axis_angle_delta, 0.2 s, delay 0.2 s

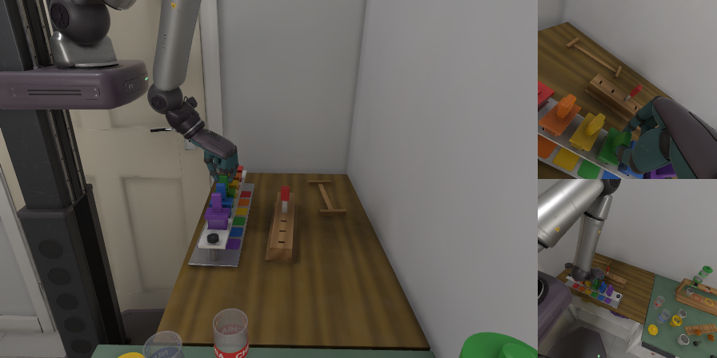R 360 -55 134, 3 3 -100, 99 -11 2, 8, tips 15 31 124, 15 63 126, 7 45 63, -10 43 56, -22 42 51. Camera 438 -843 493, 4 91 -42, 100 -4 1

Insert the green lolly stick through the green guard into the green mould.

position: 0.0 0.0 1.0; rotation: 0.21 0.83 0.52 0.1; gripper: 1.8; thumb: 0.0 -0.8 0.0; index: 0.0 0.7 0.0; middle: 0.0 0.0 0.2; ring: 0.0 -0.1 0.2; little: 0.1 0.0 0.0
